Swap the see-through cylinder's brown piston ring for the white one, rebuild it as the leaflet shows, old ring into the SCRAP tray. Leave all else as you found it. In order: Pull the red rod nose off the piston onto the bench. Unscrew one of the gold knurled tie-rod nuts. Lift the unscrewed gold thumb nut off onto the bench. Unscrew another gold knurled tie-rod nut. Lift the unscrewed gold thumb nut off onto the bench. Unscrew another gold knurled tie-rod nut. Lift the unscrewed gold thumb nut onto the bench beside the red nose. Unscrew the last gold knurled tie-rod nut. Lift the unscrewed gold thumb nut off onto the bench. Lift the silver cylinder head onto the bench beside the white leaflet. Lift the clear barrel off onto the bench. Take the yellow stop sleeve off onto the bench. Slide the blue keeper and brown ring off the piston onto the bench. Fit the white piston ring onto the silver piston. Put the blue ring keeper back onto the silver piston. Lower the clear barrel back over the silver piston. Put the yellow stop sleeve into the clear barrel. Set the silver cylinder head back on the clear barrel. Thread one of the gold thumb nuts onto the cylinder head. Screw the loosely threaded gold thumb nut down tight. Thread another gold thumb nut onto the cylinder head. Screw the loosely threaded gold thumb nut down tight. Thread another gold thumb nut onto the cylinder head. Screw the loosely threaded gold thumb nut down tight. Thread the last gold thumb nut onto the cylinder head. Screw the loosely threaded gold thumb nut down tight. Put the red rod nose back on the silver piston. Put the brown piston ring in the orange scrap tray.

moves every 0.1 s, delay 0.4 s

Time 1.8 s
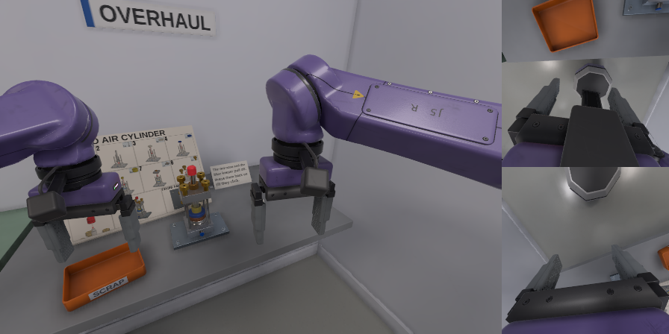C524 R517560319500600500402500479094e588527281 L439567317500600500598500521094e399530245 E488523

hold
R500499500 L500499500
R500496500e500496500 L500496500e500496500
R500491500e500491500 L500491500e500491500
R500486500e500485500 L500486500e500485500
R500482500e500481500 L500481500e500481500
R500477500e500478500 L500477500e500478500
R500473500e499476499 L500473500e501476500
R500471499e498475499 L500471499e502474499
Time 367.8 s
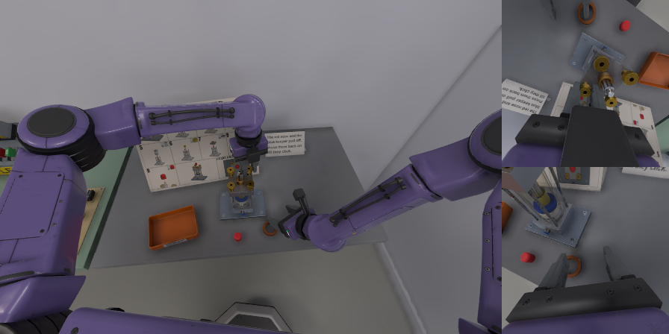C552 R525658327461573556582500557065e585544292 L500629350500600500403500475022e426560313 E506551

L500500499500565500500
Re500500500 L499500499500565500500e499524500
L499500499500565500500
L500500499500564500500e501528499
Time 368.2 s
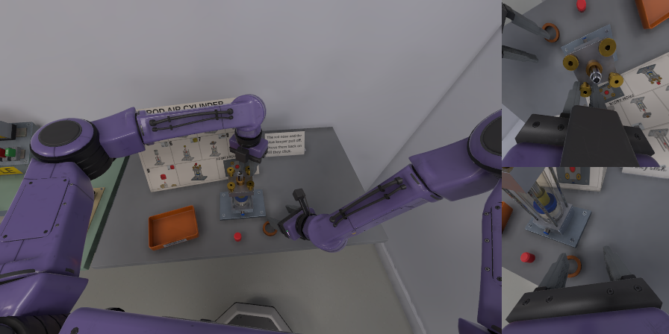C552 R525658327461573556582500557065e585544292 L500629350500600500417500556022e425567313 E506551

L501500498500555500500e508550496
L501500498500542500500e519574490
L500500499500525499500e520565488
L500501499500511499500
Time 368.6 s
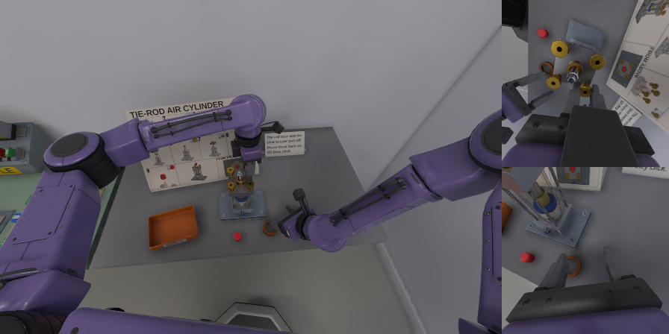C552 R525658327461573556582500557065e585544292 L500629350500600500487500599022e424574313 E506551

hold
L500501499
hold
L500500500500500500500
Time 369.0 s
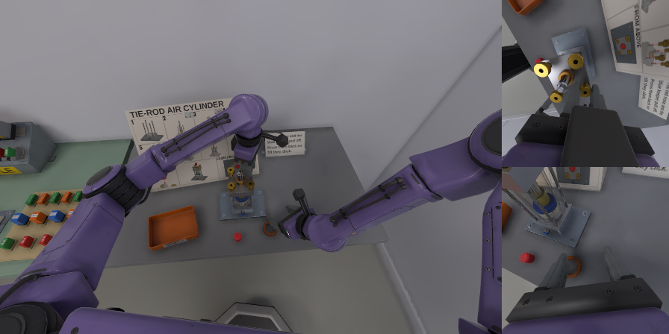C552 R525658326461573556582500557065e585544292 L500628349500600500535500594022e429595310 E506551

hold
hold
hold
L500500500500500500510
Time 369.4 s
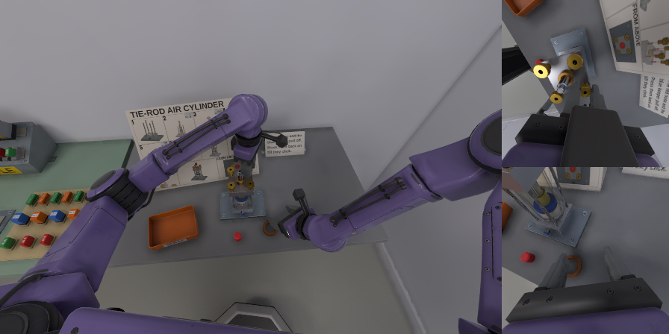C552 R525658327461573556582500557065e585544293 L500629350500600500536500593022e430598310 E506551

L500500500500500500508
hold
hold
L500498500
L500487499500501500500
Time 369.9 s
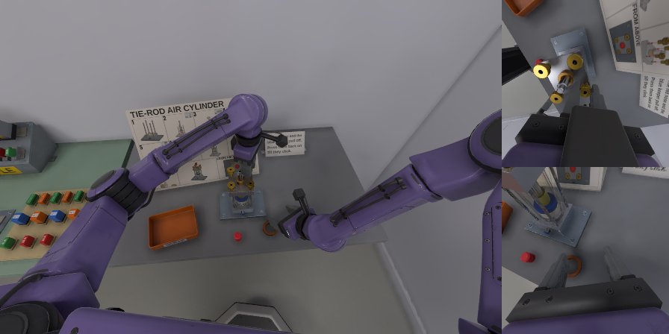C552 R525658327461573556582500557065e585544293 L500629350500600500536500593022e430597310 E506551

L500475498500499500500
L500465495500491500500
L501462491500480500500
L502460485500465500500e491460506
L502462481499452500500e490455504
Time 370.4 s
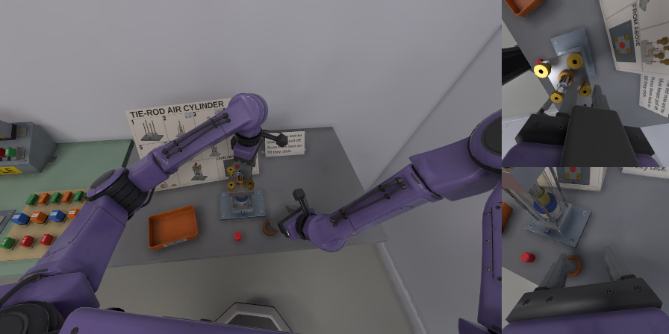C552 R525658327461573556582500557065e585544293 L500627350500600500537500593030e430596311 E506551

L502470479499445500500e490457502
L501481480499442500500e490464499
L501500482500442500500e491477498
L501516486500442500500e490486497
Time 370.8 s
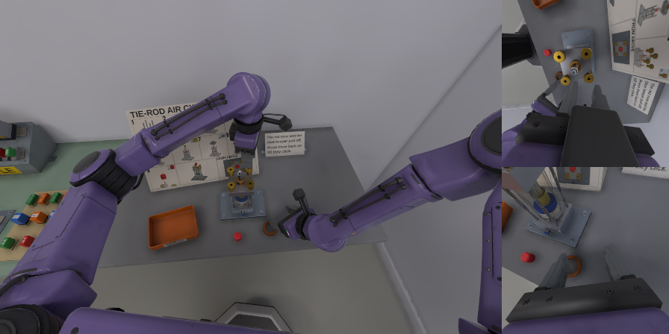C552 R525658327461573556582500557065e585544293 L500614347500600501514499599030e428584313 E506551

L501531489500445500500e493497498
L501537492500451499500e492505498
L501538495500466499500e494513499
L500536497500481500500
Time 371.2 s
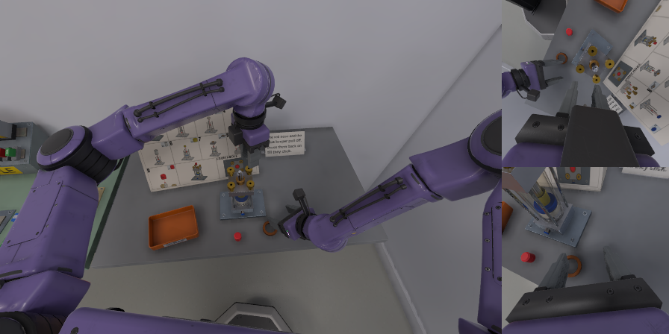C552 R525658327461573556582500557065e585544293 L501606340500600500444500583030e424570314 E506551

L500531499
L500525499500498500500
L500515500
hold
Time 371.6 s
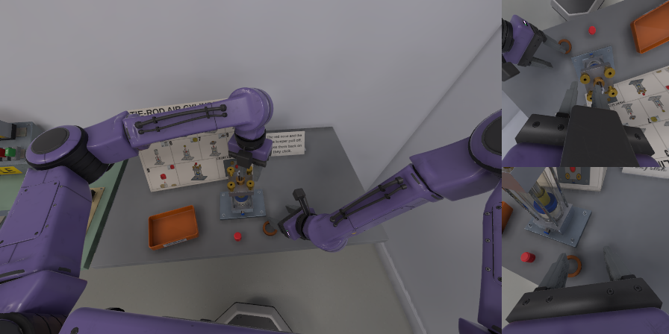C552 R525658327461573556582500557065e585544293 L501619336500600500406500533030e421571313 E506551

L500500500
L500499499500500500470
hold
L500500500
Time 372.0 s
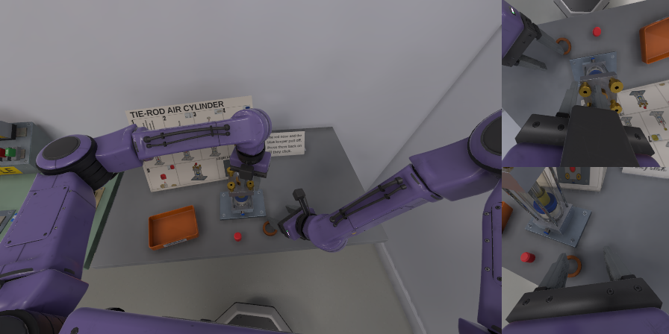C552 R525658327461573556582500557065e585544293 L501629336500600500404500527030e421575313 E506551

hold
hold
hold
L500500500500503500500
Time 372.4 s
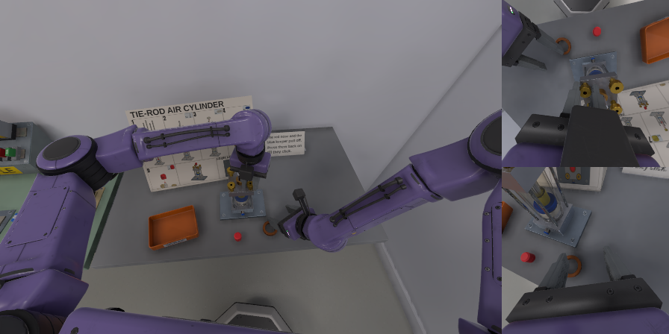C552 R525658327461573556582500557065e585544293 L501629336500600500404500527022e421576313 E506551

L500500500500507500500
L500500500500510500500
L500500500500498500500
hold
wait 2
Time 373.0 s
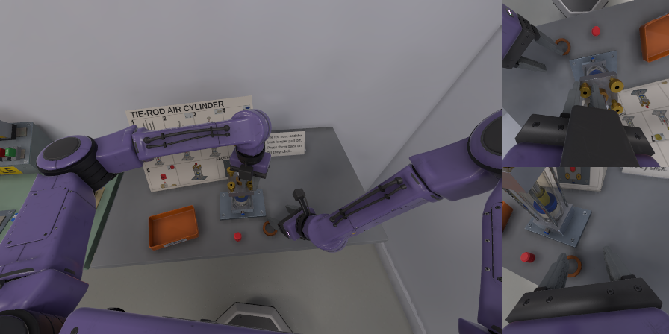C552 R525658327461573556582500557065e585544293 L501629336500600500405500531022e421576313 E506551

hold
L500500500500499500510
L500500500500499500508
hold
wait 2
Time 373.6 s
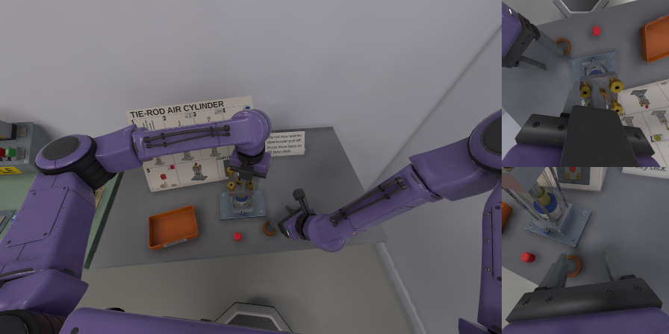C552 R525658327461573556582500557065e585544293 L501629336500600500404500529022e421575313 E506551

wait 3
L500496500
L500485500
L500477498500497500500e500487500
L500480492500487500500e500486500
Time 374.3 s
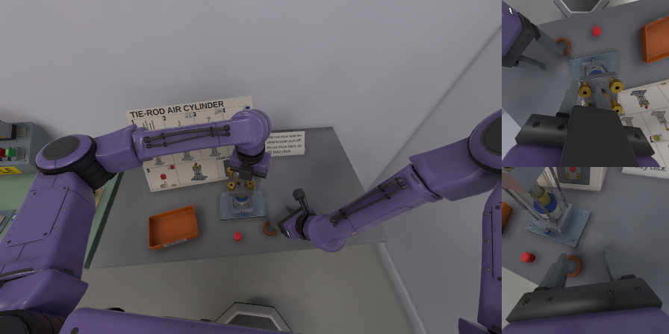C552 R525658327461573556582500557065e585544293 L501629336500600500404500528030e421575313 E506551

L501493484500475500500e498487499
L501512475500461500500e495490498
L501527469500451500514e495495498
L500534467500446500500e497499499
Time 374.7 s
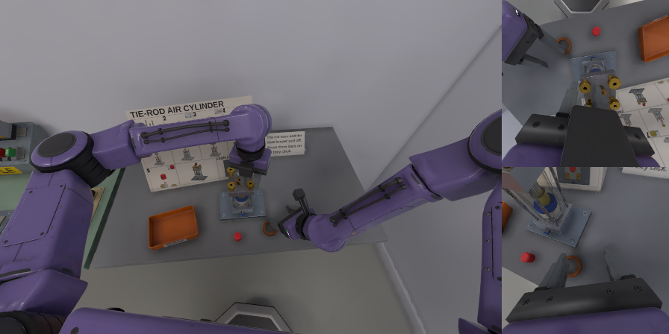C552 R525658327461573556582500557065e585544293 L501624336500600500404500527030e421572313 E506551

L498535469500444500500e496500499
L494537473499444500500e496501499
L489539476499444500500e493505498
L484539481500445500500e490507497
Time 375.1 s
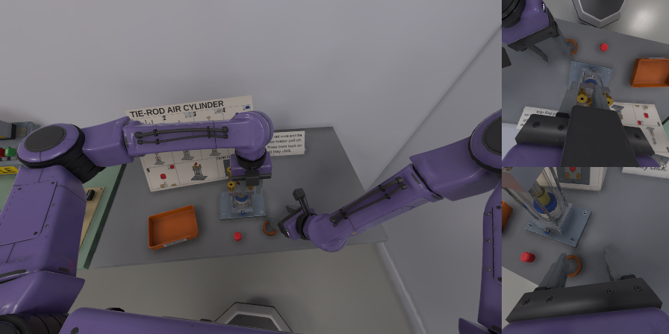C552 R525658327461573556582500557065e585543292 L502626328500600500402500482032e419568312 E506551

L480540485500446500500e488509496
L480539489500451500500e487510496
Re501500500 L482538492500460500500e489514496
L489533495500474500500
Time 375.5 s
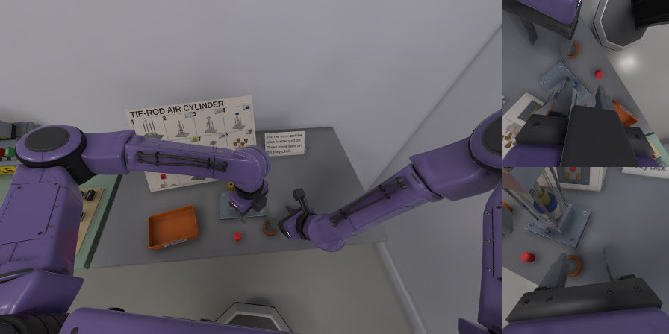C552 R525658327461573556582500557065e585544293 L500641317500600500438500421044e418569312 E506551

L494526497500487500500
L498515499
hold
hold
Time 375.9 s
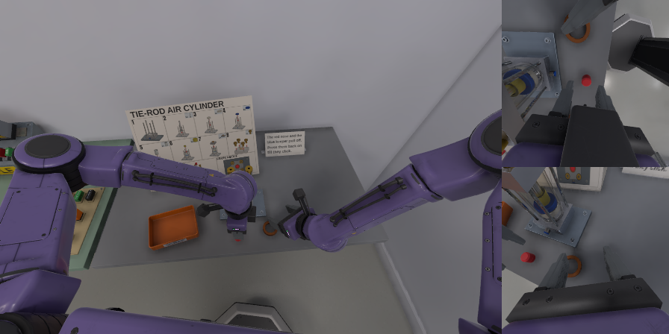C552 R525658327461573556582500557065e586544293 L493656312500600500498500400044e414573310 E506551

hold
L500500500
L500503500
L500505500
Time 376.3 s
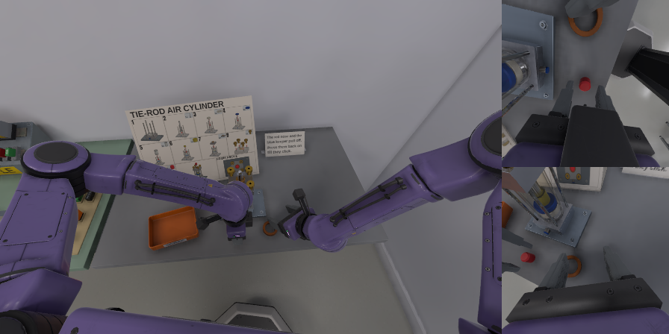C552 R525658327461573556582500557065e586544293 L491663312500600500510500400044e413577310 E506551

L500506500
L500506500
L500507500
L500507500
L500506500
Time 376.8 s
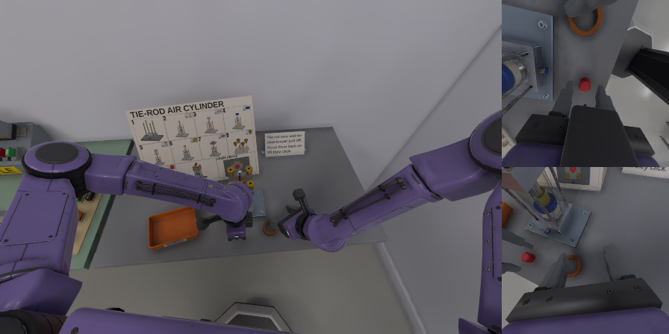C552 R525658327461573556582500557065e586544293 L491664312500600500509500400044e414577310 E506551

L500506500
L500506500
L500507500e499507499
L500505500
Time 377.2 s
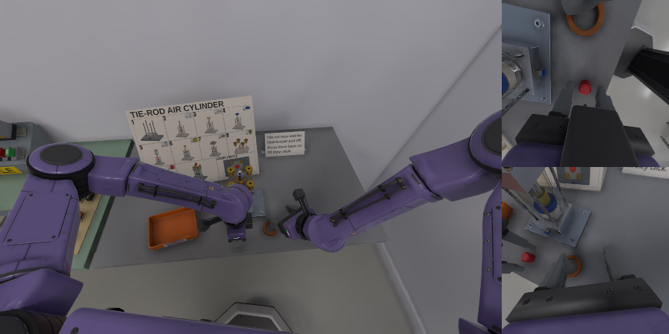C552 R525658327461573556582500557065e586544293 L491666312500600500509500400044e414578310 E506551

L500503500
hold
hold
L500500500500500499460
